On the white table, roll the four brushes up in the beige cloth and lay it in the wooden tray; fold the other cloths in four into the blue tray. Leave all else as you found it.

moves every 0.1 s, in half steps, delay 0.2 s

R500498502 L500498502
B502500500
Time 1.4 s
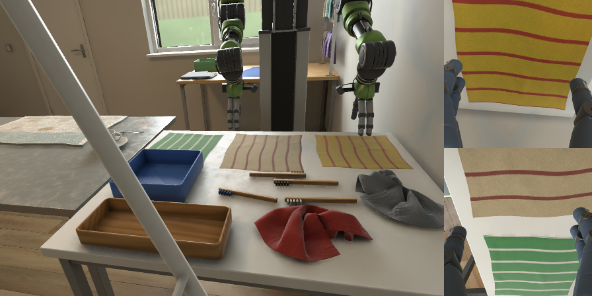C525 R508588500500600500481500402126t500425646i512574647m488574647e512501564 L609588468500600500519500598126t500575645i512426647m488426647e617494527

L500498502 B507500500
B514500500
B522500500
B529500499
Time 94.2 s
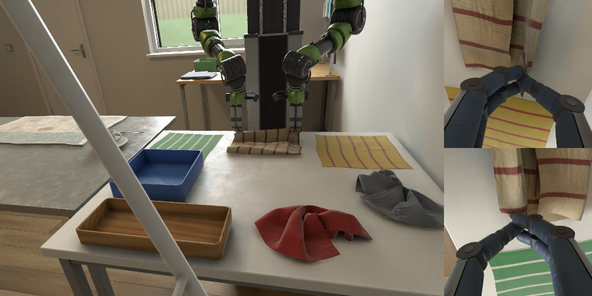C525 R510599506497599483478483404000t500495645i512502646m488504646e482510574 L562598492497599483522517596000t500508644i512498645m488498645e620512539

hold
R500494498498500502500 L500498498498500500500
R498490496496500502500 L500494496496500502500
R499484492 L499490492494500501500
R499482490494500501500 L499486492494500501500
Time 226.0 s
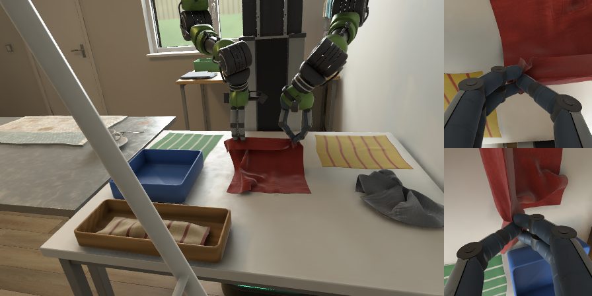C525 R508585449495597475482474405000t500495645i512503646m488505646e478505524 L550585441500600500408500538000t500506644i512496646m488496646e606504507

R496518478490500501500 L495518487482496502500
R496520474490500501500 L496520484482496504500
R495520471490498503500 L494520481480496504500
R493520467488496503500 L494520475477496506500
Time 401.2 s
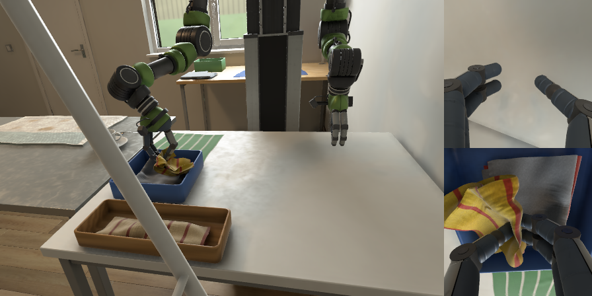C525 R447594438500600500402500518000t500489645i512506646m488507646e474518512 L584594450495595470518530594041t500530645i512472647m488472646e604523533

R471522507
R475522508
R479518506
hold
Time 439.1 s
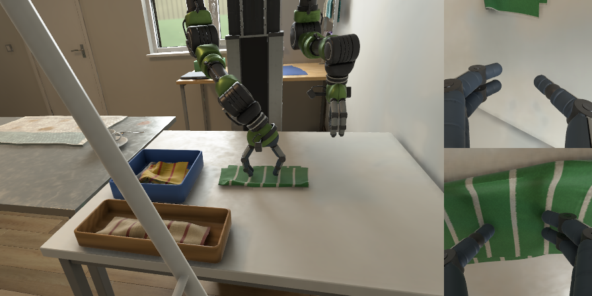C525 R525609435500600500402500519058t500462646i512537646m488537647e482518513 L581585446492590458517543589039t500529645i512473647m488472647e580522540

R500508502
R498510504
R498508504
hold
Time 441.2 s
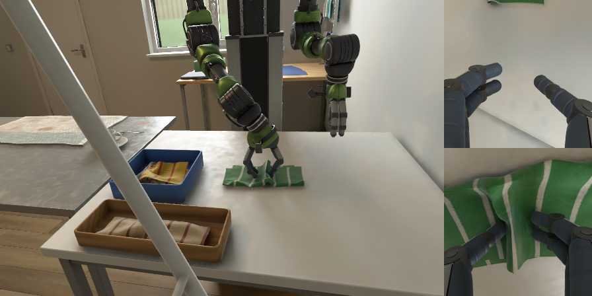C525 R525610435500600500402500519028t500478645i512523646m488523646e483518513 L581585446492590458517543589039t500529645i512473647m488472647e580522540

R497506506t500504500i500496500m500496500
Rt500504501i500496501
Rt500504501i500496501m500496501
Rt500505500i500496500
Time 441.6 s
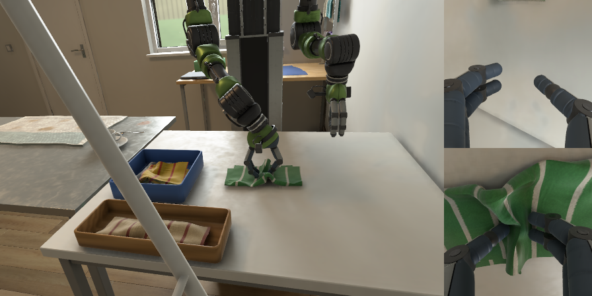C525 R525610435500600500402500519020t500482645i512519646m488519646e483518513 L581585446492590458517543589039t500529645i512473647m488472647e580522540

R497508506t500506500i500495500m500496500
Rt500506500i500494500m500494500
Rt500505500
R497506506t500501500i500494500m500495500
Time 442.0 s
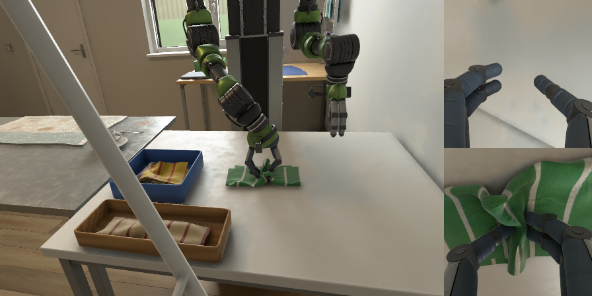C525 R525610435500600500402500519011t500487646i512515647m488516647e483518513 L581585446492590458517543589039t500529645i512473647m488472647e580522540

Ri500494500m500494500
Ri500493499m500493499
Ri500498499m500493499
Rm500493499
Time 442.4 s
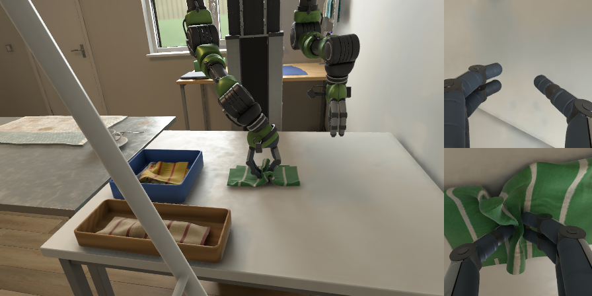C525 R525610435500600500402500519007t500487646i512511647m488511647e483518513 L581585446492590458517543589039t500529645i512473647m488472647e580522540

Rm500493499
Rt500510495i500492497m500492496
Rt500519491i500485494m500486493
Rt500525486i500480491m500481490
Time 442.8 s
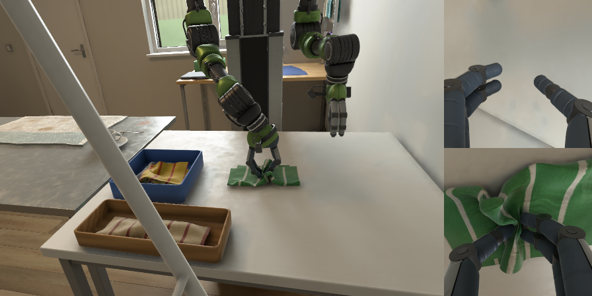C525 R525610435500600500402500519004t500488645i512510646m488508647e483518513 L581585446492590458517543589039t500529645i512473647m488472647e580522540

Rm500484492
Rt500521488
R498504504
R498506504
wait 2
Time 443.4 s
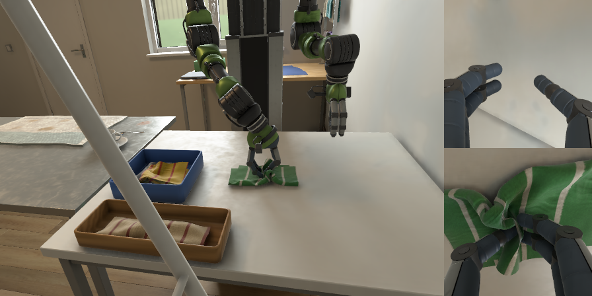C525 R525610435500600500402500519000t500492643i512507645m488505645e483518513 L581585446492590458517543589039t500529645i512473647m488472647e580522540

hold
hold
R500508504
R500506504
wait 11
R498504504
hold
R498506504
hold
hold
hold
hold
hold
hold
R500492504
R498484504
R500472504
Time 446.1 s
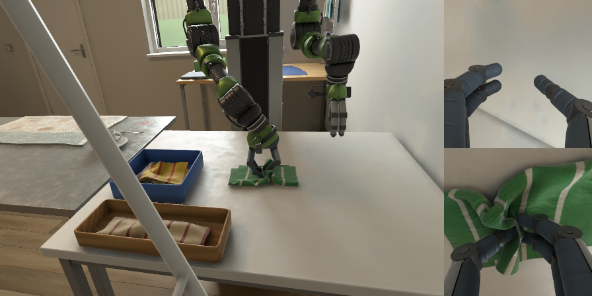C525 R525610435500600500402500519000t500492643i512507645m488505645e483518513 L581585446492590458517543589039t500529645i512473647m488472647e580522540

R498464504500498500500
R500456502
R498452502
R498448500
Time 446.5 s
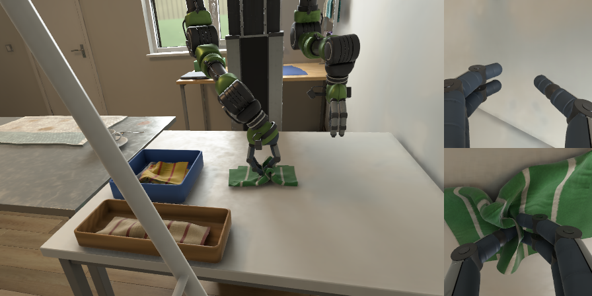C525 R525606435500600500402500518000t500492643i512506645m488505645e482519515 L581585445492590458517543589039t500529645i512473647m488472647e580522540

R498446500
R496444498
R494444497
R490444495
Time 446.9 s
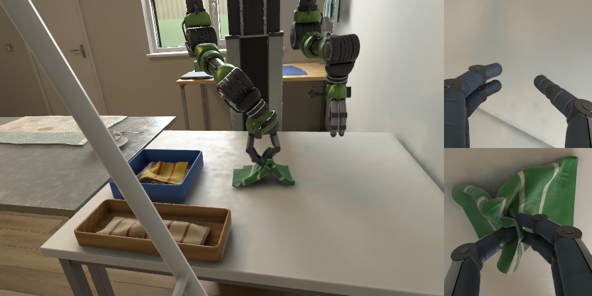C525 R525597435500600500402500518000t500492643i512506645m488505645e481520518 L581585446492590458517543589039t500529645i512473647m488472647e580522540

R487446493
R483448490
R481452490
R481454490
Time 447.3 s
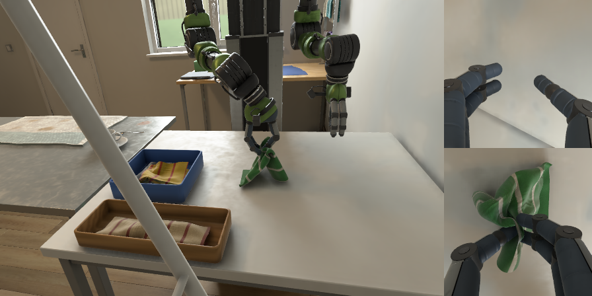C525 R523588434500600500402500518000t500492643i512506645m488505645e480520519 L581585446492590458517543589039t500529645i512473647m488472647e580522540

R481458490
R483464492
R484472495
R490480497
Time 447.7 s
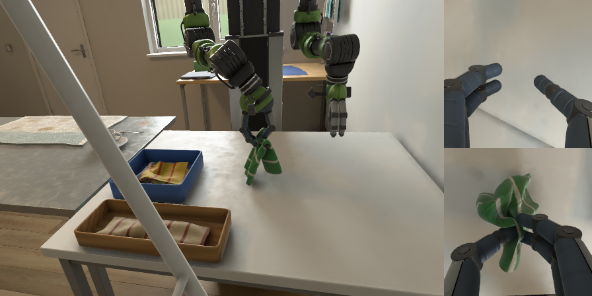C525 R520580432500600500402500518000t500492643i512506645m488505645e479520518 L581585446492590458517543589039t500529645i512473647m488472647e580522540

hold
hold
hold
hold
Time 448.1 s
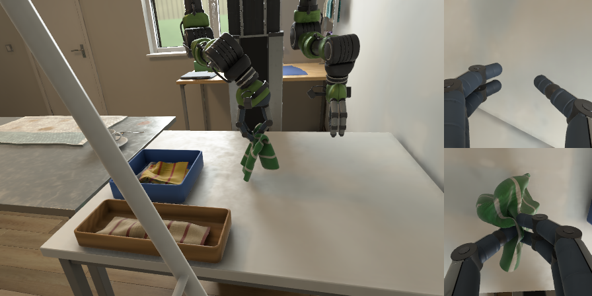C525 R518577431500600500402500518000t500492643i512506645m488505645e479520518 L581585446492590458517543589039t500529645i512473647m488472647e580522540

hold
hold
hold
hold
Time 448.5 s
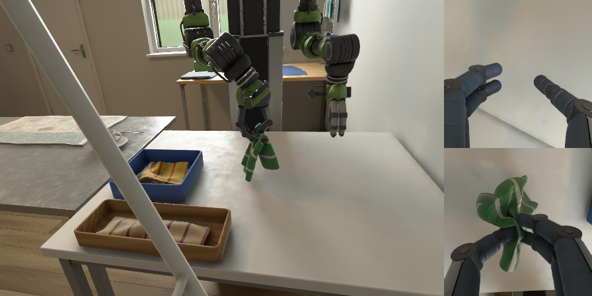C525 R518577431500600500402500518000t500492643i512506645m488505645e479520518 L581585446492590458517543589039t500529645i512473647m488472647e580522540

hold
hold
hold
hold
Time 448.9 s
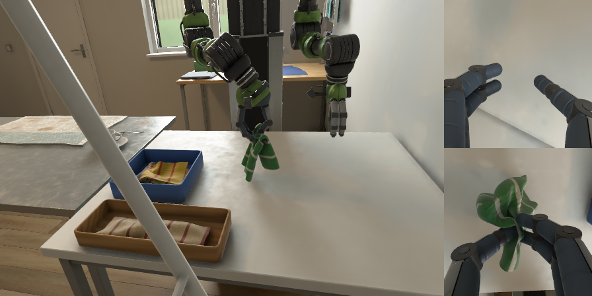C525 R518577431500600500402500518000t500492643i512506645m488505645e479520518 L581585446492590458517543589039t500529645i512473647m488472647e580522540

R498500502
R490500501
R480500500
R472500499
R466502499
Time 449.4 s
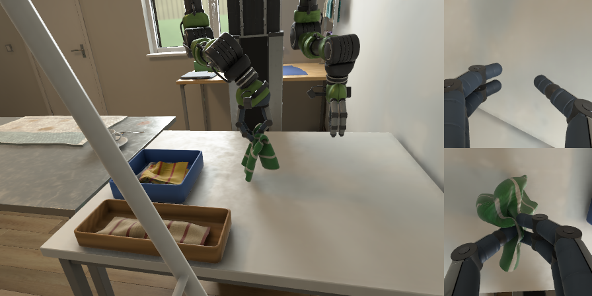C525 R517577431500600500402500518000t500492643i512506645m488505645e479520518 L581585446492590458517543589039t500529645i512473647m488472647e580522540

R462502498
R458502500
R456502500
R454504500
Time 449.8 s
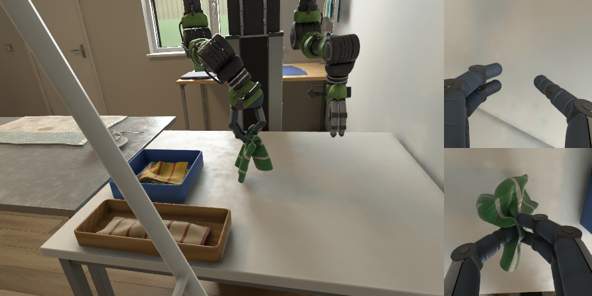C525 R512578430500600500402500518000t500492643i512506645m488505645e477520518 L581585446492590458517543589039t500529645i512473647m488472647e580522540

R452504500
R448506501
R446506501
R443506503
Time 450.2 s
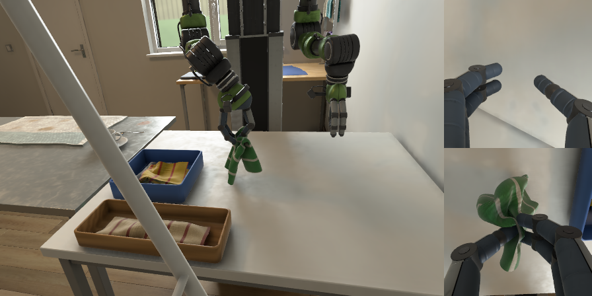C525 R504579430500600500402500518000t500492643i512506645m488505645e475520519 L581585446492590458517543589039t500529645i512473647m488472647e580522540

R442506503
R441508505
R441508507500502500500
R439508508
